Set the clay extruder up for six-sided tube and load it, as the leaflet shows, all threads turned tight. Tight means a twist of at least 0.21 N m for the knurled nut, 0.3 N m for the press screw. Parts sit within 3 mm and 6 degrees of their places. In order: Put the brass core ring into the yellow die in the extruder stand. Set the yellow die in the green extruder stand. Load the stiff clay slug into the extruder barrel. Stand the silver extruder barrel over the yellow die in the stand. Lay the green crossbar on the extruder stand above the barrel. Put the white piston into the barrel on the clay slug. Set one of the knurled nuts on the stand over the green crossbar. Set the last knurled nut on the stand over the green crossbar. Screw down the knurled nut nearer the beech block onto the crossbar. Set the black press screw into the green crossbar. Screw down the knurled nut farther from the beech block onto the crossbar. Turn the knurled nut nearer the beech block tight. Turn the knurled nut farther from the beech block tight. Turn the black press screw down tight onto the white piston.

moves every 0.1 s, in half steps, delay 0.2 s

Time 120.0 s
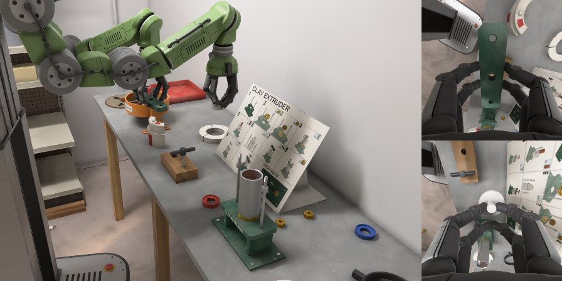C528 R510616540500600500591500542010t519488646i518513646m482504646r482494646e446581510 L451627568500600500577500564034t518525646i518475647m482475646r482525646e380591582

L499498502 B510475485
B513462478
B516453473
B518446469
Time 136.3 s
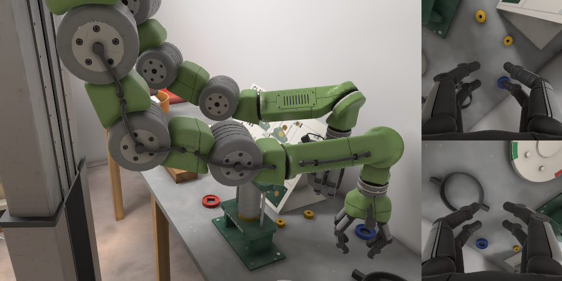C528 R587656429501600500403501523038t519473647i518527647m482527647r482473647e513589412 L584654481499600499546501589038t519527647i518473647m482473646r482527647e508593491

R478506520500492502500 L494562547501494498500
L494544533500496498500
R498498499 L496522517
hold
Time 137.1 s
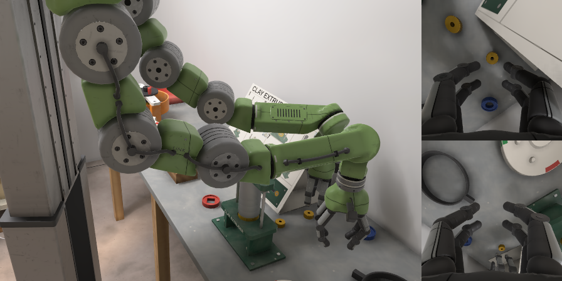C528 R580659437500600500401500514038t519473647i518527647m482527647r482473647e506592414 L582672494499600499541501591038t519527647i518473647m482473646r482527647e506599497

R500500500
R502502500 L500498498
R501500498
hold
hold
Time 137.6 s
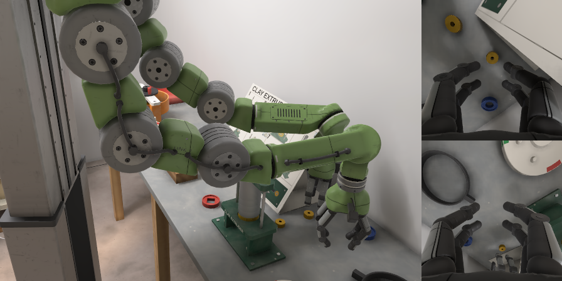C528 R581659437500600500401500514038t519473647i518527647m482527647r482473647e507592415 L582672494499600499541501591038t519527647i518473647m482473646r482527647e506599497

L498516500
L498536500
L498548499
L498548499t500497500i500503500m500502500r500497500
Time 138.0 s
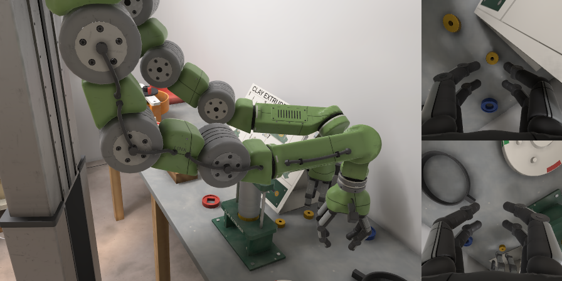C528 R581659437500600500401500514038t519473647i518527647m482527647r482473647e507592414 L582674494499600499541501591038t519527647i518473647m482473646r482527647e506599497

L498540499t500492500i500508500m500508500r500492500
L498528500t500488500i500512500m500512500r500488500
L498512500t500489500i500512500m500512500r500488500
L496502499t500498498i500504498m500503498r500497498
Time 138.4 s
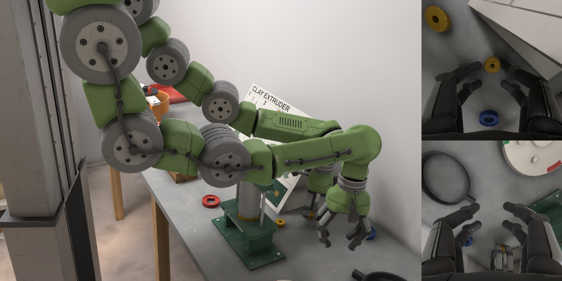C528 R581659437500600500401500514038t519473647i518527647m482527647r482473647e507592415 L583684493499600499541501591029t519522647i518477647m482477646r482523647e509599497

L496500499t500493496i500514494m500508495r500491495
Lt500486493i500523489m500515492r500484492
Lt500484494i500523490m500516493r500484493
Lt500482493i500525490m500513495r500487494
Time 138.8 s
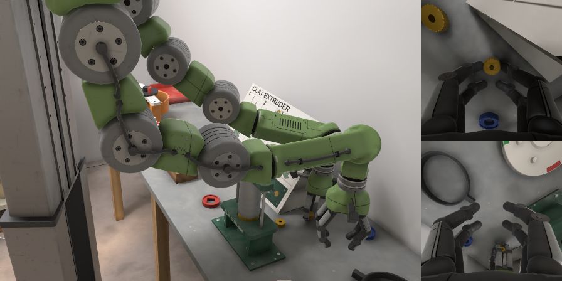C528 R581659437500600500401500514038t519473647i518527647m482527647r482473647e507592415 L582685493499600499541501591025t519520646i518480646m482487643r482513644e509599497

Lr500491496
hold
hold
L498476500
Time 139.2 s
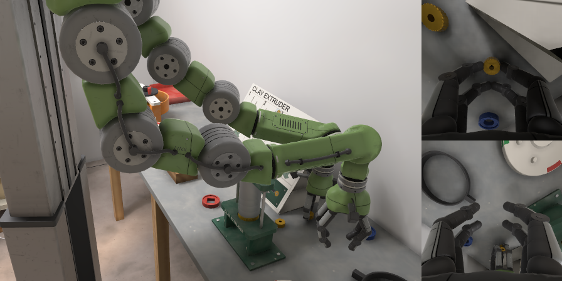C528 R581659437500600500401500514038t519473647i518527647m482527647r482473647e507592414 L583685493499600499541501591023t519519646i518480646m482494641r482506641e509599497

L498450500
L498424500
L498406500
L498396500
